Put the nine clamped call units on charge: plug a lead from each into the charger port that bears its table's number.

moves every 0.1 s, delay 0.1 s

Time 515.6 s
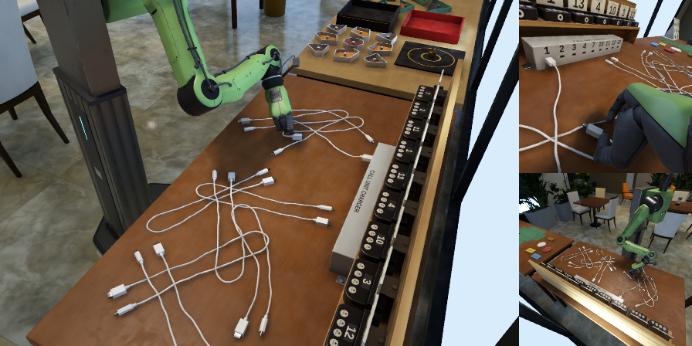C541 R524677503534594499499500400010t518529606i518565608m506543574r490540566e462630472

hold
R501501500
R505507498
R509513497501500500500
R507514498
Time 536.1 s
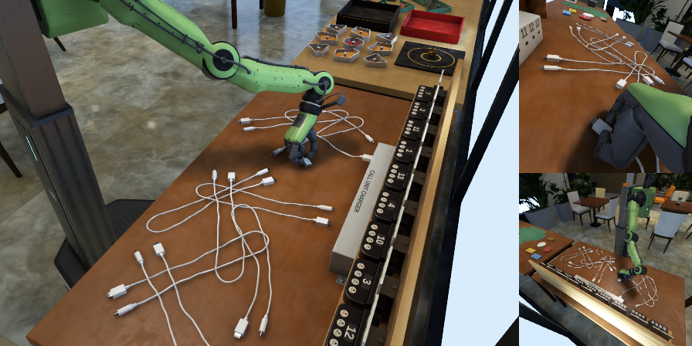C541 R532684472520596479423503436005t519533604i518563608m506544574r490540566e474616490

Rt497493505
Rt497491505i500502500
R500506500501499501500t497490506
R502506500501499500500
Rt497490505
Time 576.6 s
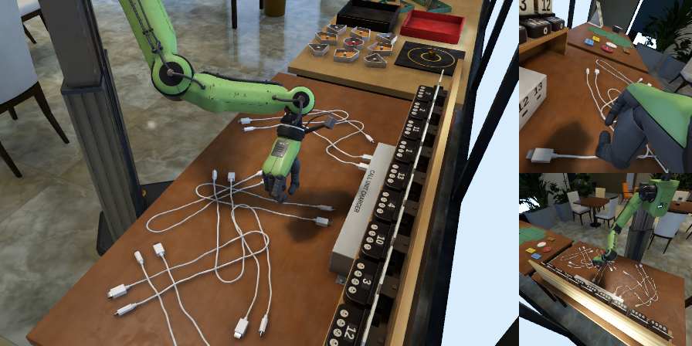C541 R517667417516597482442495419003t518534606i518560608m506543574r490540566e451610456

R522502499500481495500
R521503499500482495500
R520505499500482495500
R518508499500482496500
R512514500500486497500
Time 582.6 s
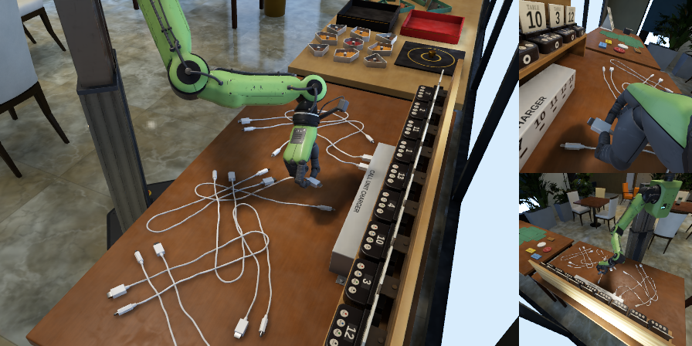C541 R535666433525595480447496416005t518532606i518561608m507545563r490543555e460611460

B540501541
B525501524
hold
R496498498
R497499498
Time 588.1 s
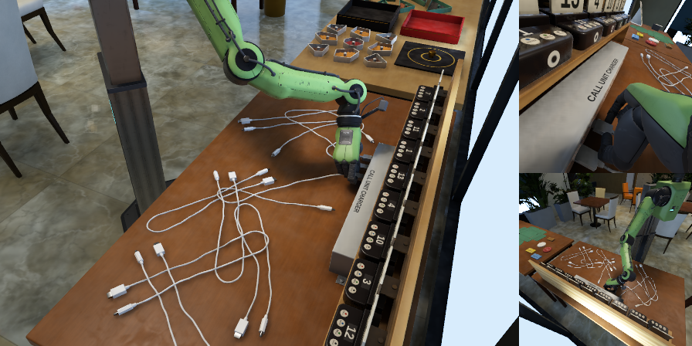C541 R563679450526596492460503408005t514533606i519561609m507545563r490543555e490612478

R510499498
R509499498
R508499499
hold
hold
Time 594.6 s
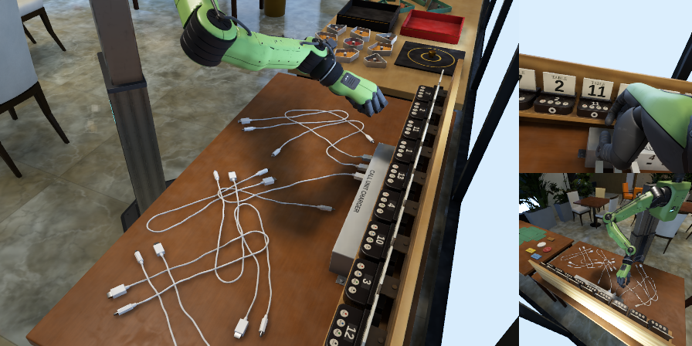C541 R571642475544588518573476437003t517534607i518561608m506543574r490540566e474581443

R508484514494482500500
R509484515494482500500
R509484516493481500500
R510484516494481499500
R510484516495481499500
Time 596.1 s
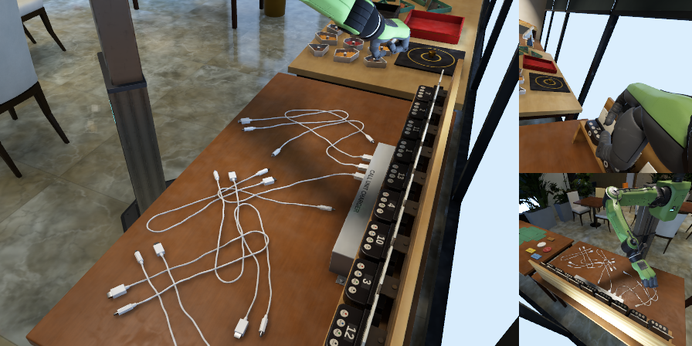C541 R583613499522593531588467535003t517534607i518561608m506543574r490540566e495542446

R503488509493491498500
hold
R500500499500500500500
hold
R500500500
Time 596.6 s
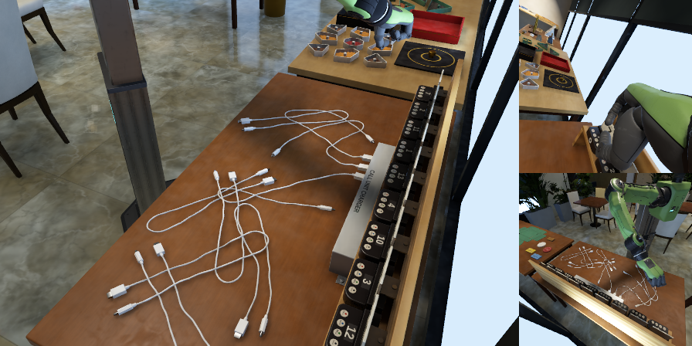C541 R584609502521595525583469547003t517534607i518561608m506543574r490540566e499533450

B499500500
B492500504
B479500512
B463499525
R494497499 B451498538
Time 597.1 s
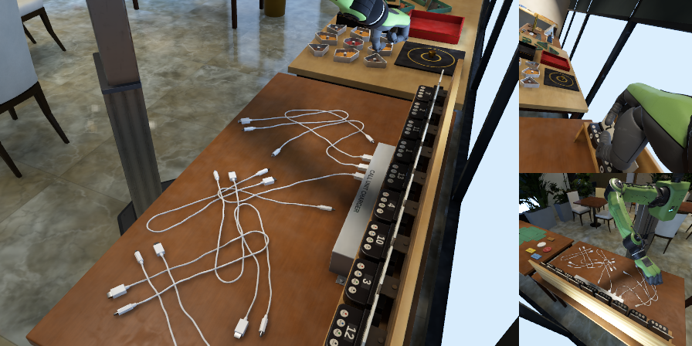C541 R580610500520595525583470547003t517534607i518561608m506543574r490540566e495533448

R495497501 B443497542
R498498502 B440496543
B441496541
B448496535
B458497527
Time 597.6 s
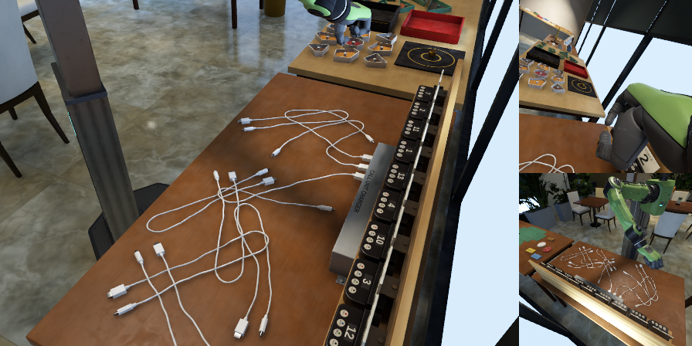C541 R557609508518595527576469557003t517534607i518561608m506543574r490540566e481533446

B472497518
R503502500
hold
hold
R501501501
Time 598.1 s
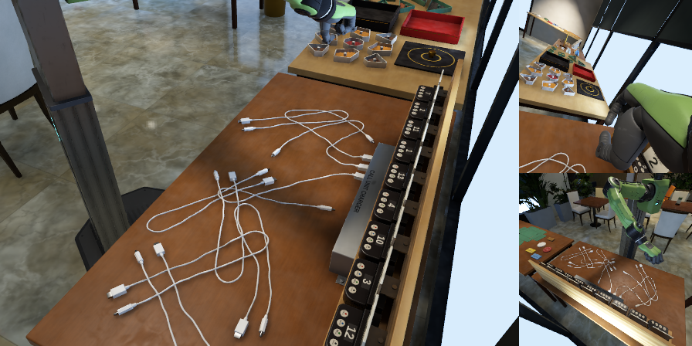C541 R550609511516595528574469560003t517534607i518561608m506543574r490540566e475533445

hold
hold
hold
hold
B500500500
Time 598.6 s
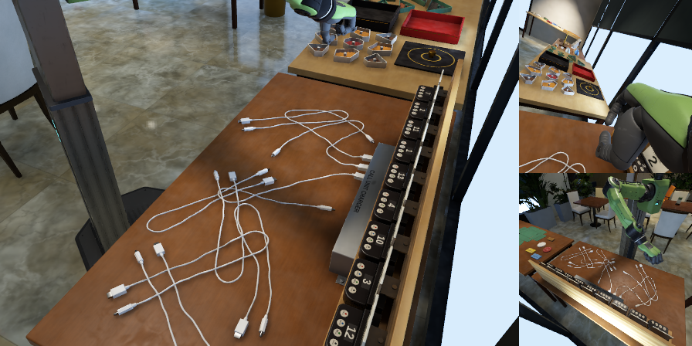C541 R550609510516595528574469560003t517534607i518561608m506543574r490540566e475533445

R500502500
R499507500e500508500
R499513500e500513500
R500518500e500518500
R501523500e500521500
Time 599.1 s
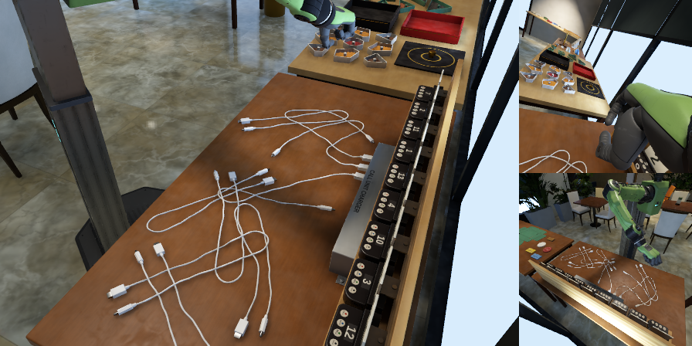C541 R550612510516595528574469560003t517534607i518561608m506543574r490540566e475536445

R501527501e500524500
R500528501e500524500
R501525501e500523500
R502524502e500523500
R502523502e500522500
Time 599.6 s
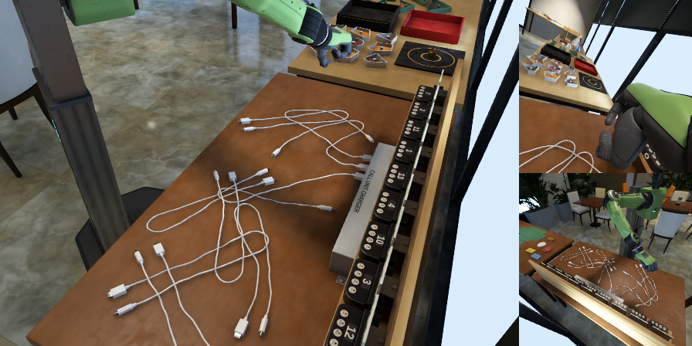C541 R549625510516595528574470560003t517534607i518561608m506543574r490540566e475549445

R501525502e500523500
R501525501e500523500
R501525501e500523500
R502524501e500523500
R502525502e500523500
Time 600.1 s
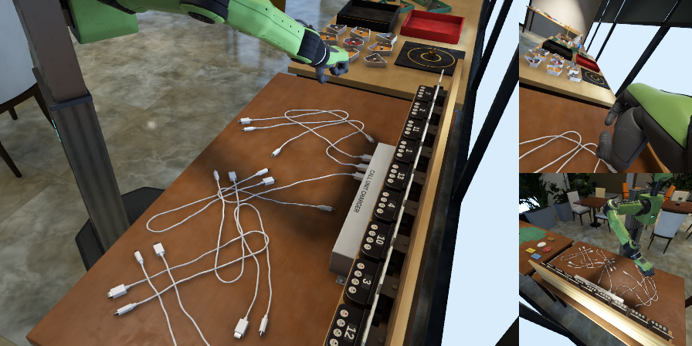C541 R550639510516595528574470560003t517534607i518561608m506543574r490540566e475561445

R502524502e500523500
R501524502e500523500
R502524501e500523500
R502525501e500523500
R501525501e500523500
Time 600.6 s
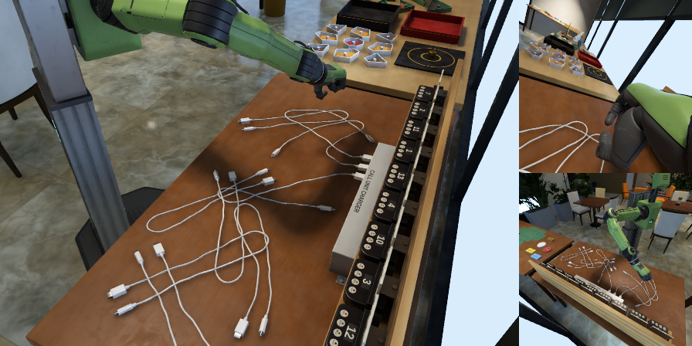C541 R550651510516595528574470560003t517534607i518561608m506543574r490540566e475573445

R501524502e500523500
R501522501e500522500
R502517501e500520501
R501511501e500513500
R500505501e500506500
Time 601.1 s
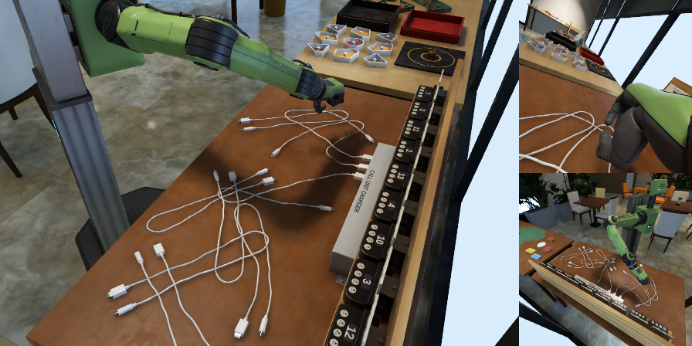C541 R550662510516595528574469560003t517534607i518561608m506543574r490540566e475585445

R499501500
hold
hold
hold
R490502505501494503500
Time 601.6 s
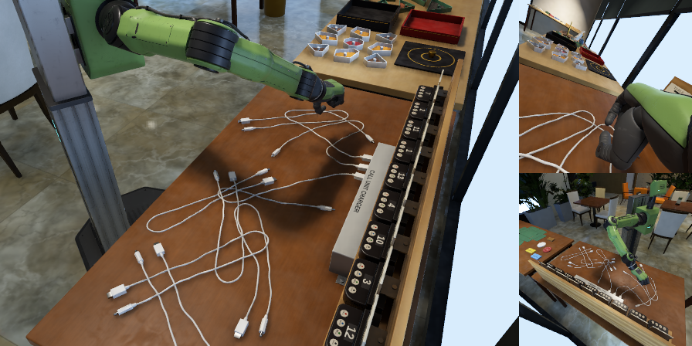C541 R550663510516594528574469560003t517534607i518561608m506543574r490540566e475587445

R479504510503488507500
R473504511503485508500
R472504511501484508500
R471503511500483508500
R470502511499484509500
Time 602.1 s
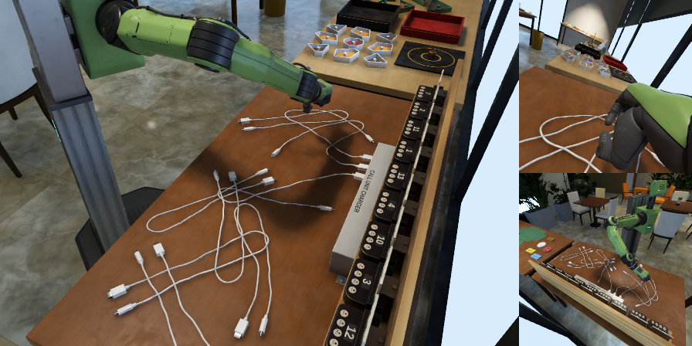C541 R538665515498594533562475575003t517534607i518561608m506543574r490540566e475587446

R469502510499484509500
R468502510498484508500
R467503510498484508500
R466502510497484508500
R466502510496484507500
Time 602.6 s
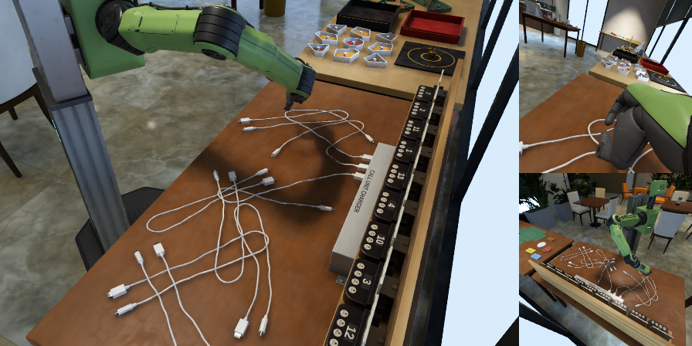C541 R523666520478594527543484589003t517534607i518561608m506543574r490540566e479582451

R465502510496483507500
R465502510495484507500
R464503510494484506500
R465506510493485505500
R469509508493487504500
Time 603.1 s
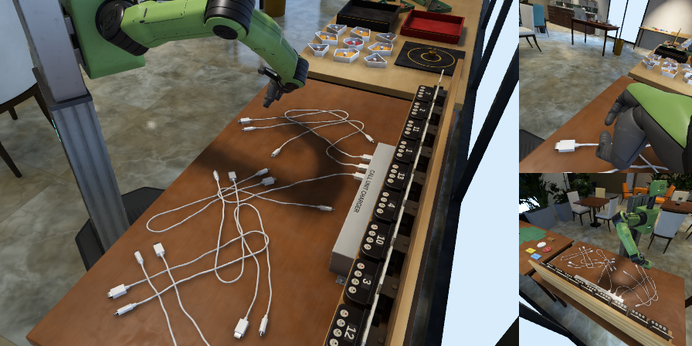C541 R502667525460591508513497599003t517534607i518561608m506543574r490540566e484575461

R480513505493492501500
R490515502495497498500
R497511500
hold
hold
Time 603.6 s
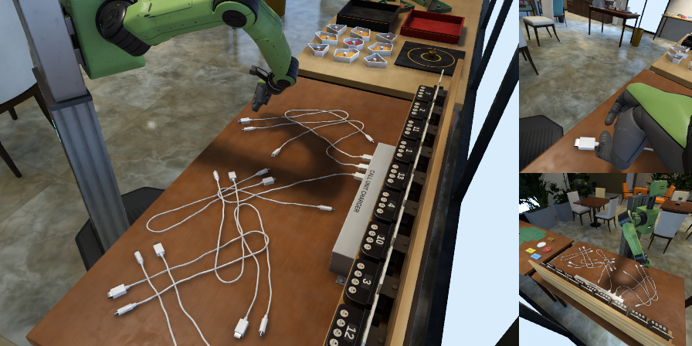C541 R494673526459591496504506600003t517534607i518561608m506543574r490540566e487572470

hold
R492510498499494497500t500495500i499504500
R486519496498489495500t500493501i499506500
R486523496497487493500
R492522498496489492500t500497500
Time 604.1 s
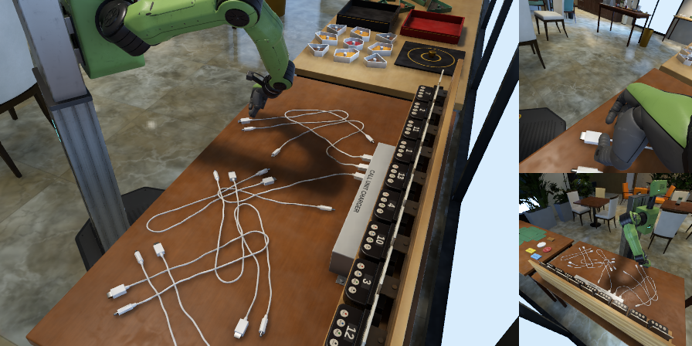C541 R491678525464593491494508600011t517528607i517565608m506543574r490540566e489573472

R496517499496493493500
R499512500497498495500
R500506500499500497500
R500502500
hold
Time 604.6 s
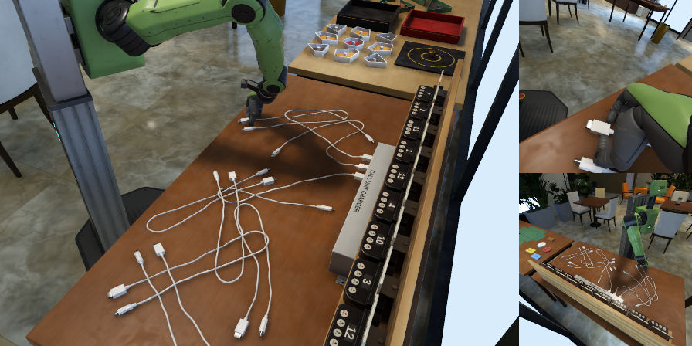C541 R490685524474595484487513598013t517527607i517567608m506543574r490540566e492574479

hold
hold
hold
hold
hold
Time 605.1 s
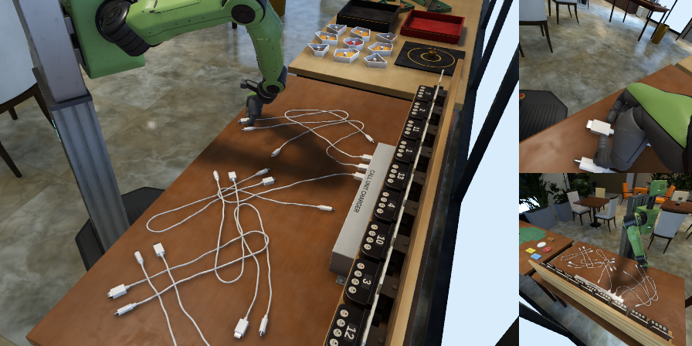C541 R490685524474595484487513598013t517527607i517567608m506543574r490540566e491574478

Rt500505500i500495500
hold
Ri501495500
Ri501495500
Rt500500499i500497499
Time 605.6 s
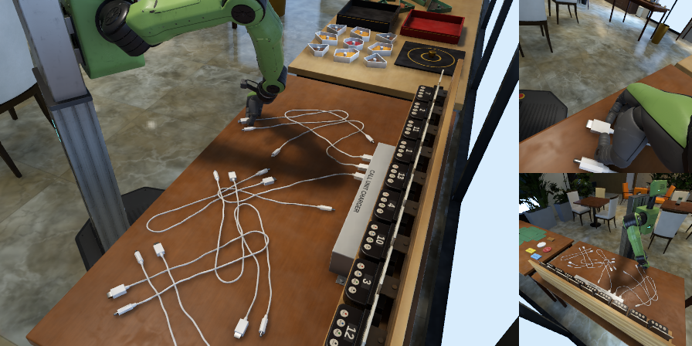C541 R490685524474595484487513598007t517531607i518562608m506543574r490540566e491574478

Rt501507495i502491494m500500497r500500498
Rt502515491i503485490r500500497
Rt502517491i503484490m500500497
Rt501517492i503482490m500500497r500500497
Rt501518491i502481489m500500497r500500497
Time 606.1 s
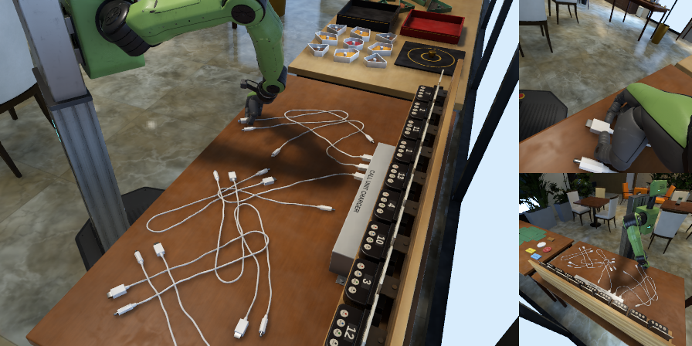C541 R490685524474595484487513598005t519532605i520561608m506543571r490540563e491574478

Rm500500497
Rm500500497r500500497
hold
Rt501517491i502482489m500500497r500501497
hold
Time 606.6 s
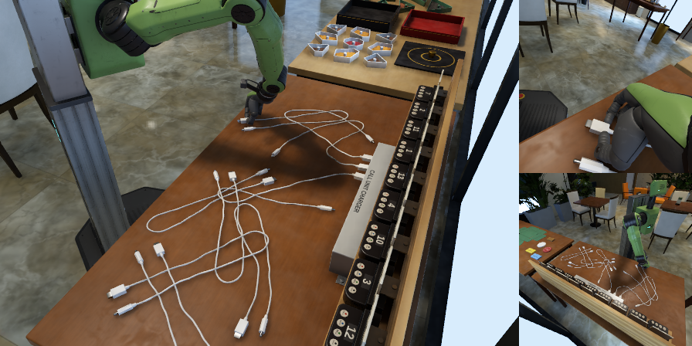C541 R490685524474595484487513598005t518532606i520560608m506543567r490540558e491574478

Rm500500497
Ri503483489m500501498r500501499
Rt500509496i501491495m500501500
Rt500500499i501500500m500500502r500500501
Rt500498500i501501500r500499501
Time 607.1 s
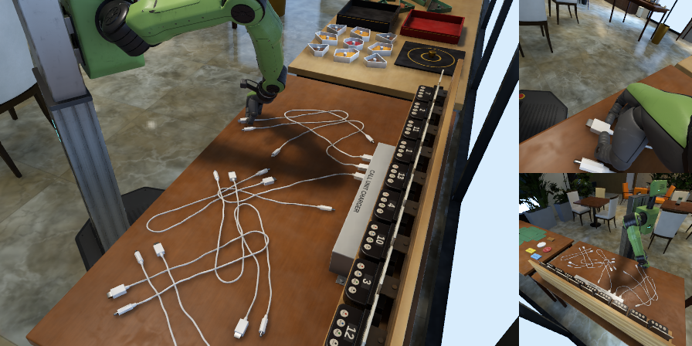C541 R490685524474595484487513598005t518532606i518561608m506544564r490542556e491574478

Ri501502500m500499501
R500501500500500499500i500501500
R500501500502501498500
R499501500503501498500
R500501500503501498500
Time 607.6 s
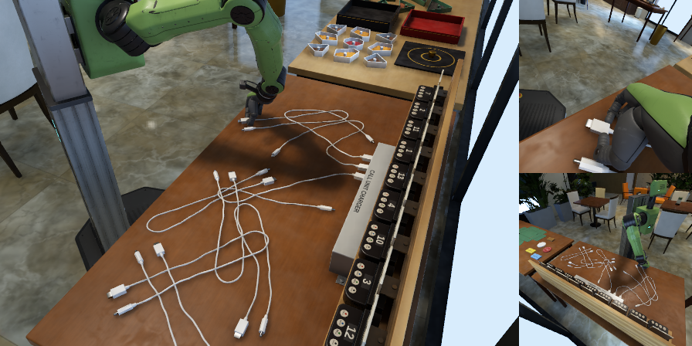C541 R490685524475596486488512599007t518530606i519562608m506543565r490541557e491574477

R500501500502501498500
hold
Ri500501501
hold
hold
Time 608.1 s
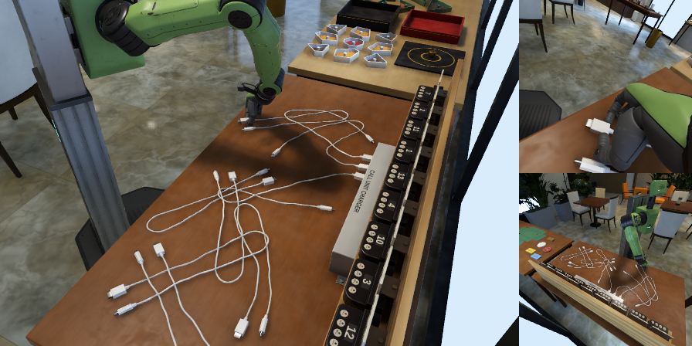C541 R490686525477597488489509599007t518530606i519562608m506543565r490541557e490575474

Rt499504499i499497499m500500509r500499508
Rt500511496i500490495m500500506r500500506
Rt501518491i502484490m500501501r500501502
Rt502518490i504482489m500500497r500500497
Rt502518491m500500497r500500497
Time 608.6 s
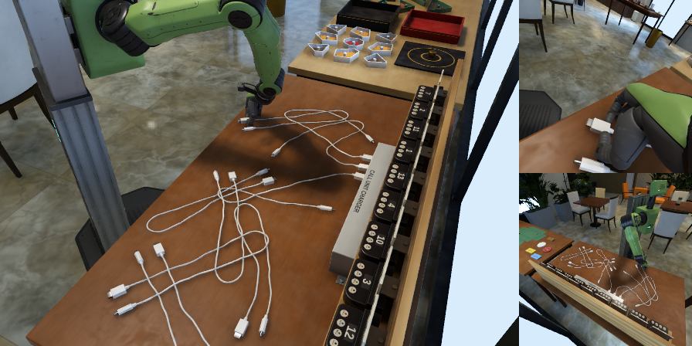C541 R490686525477597488489509599005t518533606i521561608m506544570r490541562e490575474

Rt501516492i500483490m500500497r500500497
Rt502517491i503482489m500500497r500501497
Rt502518490m500500497
Rm500500497r500501498
Rm500501498
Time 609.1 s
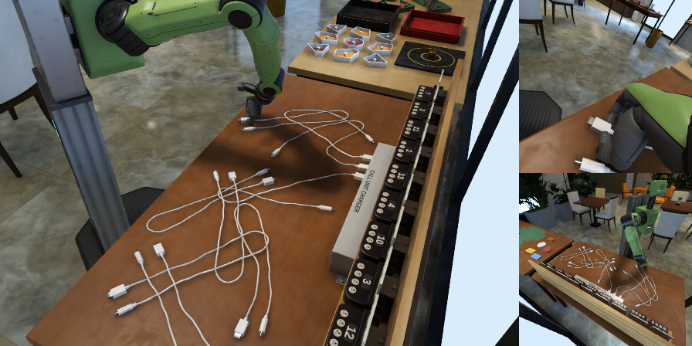C541 R490685525477597488489509599005t518532606i518561608m506543565r490541558e490575474

hold
Ri504481488m500501499r500501499
hold
R501496500501499501500
R501488501502497504500
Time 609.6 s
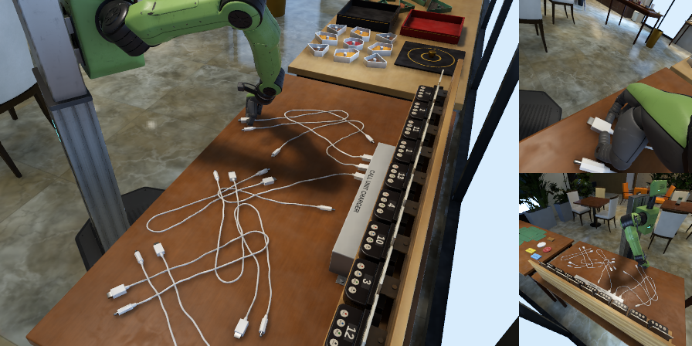C541 R490685525477597488489509599005t518533606i518561608m506545563r490543556e490575474

R508482502504499504500t501516491i503483489
R521481502505504500500t501512494i502487492m500501499r500501499
R531484502506509495500t500507497i501491495
R535488501505513491500
R536491500505515489500
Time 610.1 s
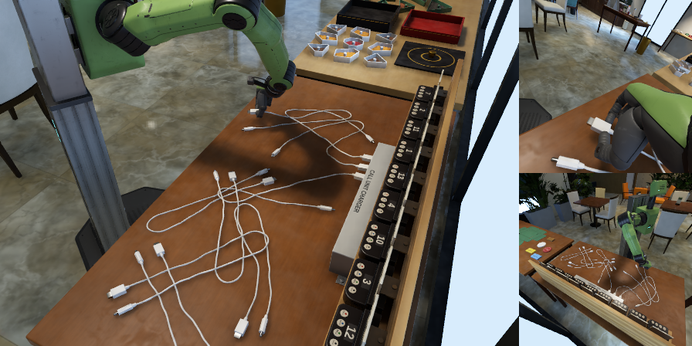C541 R500677526478597498495501600006t518532606i518561608m506546562r490544555e488573469

R536492499505515488500
R535494498505515489500
R533494496504516490500
R531495494504516490500
R529495493504516490500
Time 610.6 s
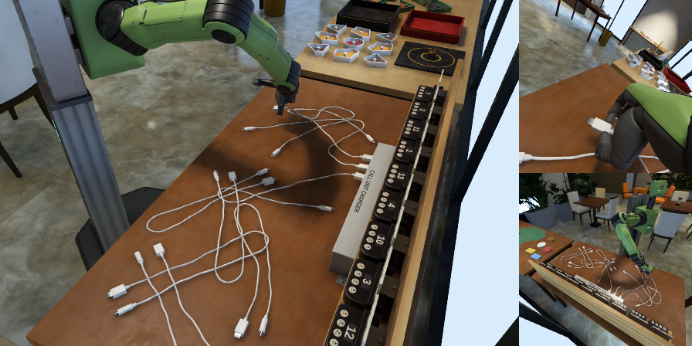C541 R519674525498600509523492597006t518532606i518561608m506546562r490544555e483576459

R527497491504516491500
R526497490504517491500
R524499489504517492500
R522499487504517492500
R521499485504518493500
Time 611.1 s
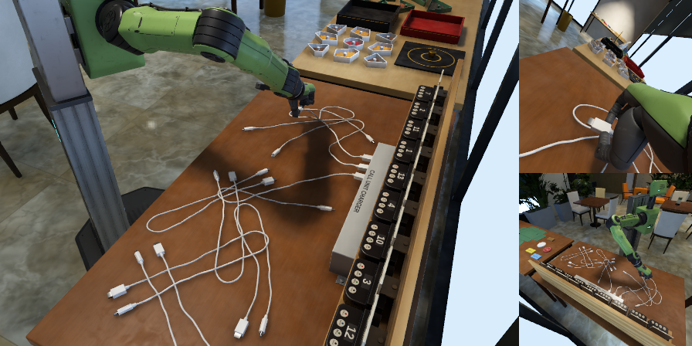C541 R532672520515598514546481587006t518532606i518561608m506546562r490544555e478583450

R519499484503518493500
R517499483503518493500
R516500482503518494500
R515500481503518494500
R513500480503518495500
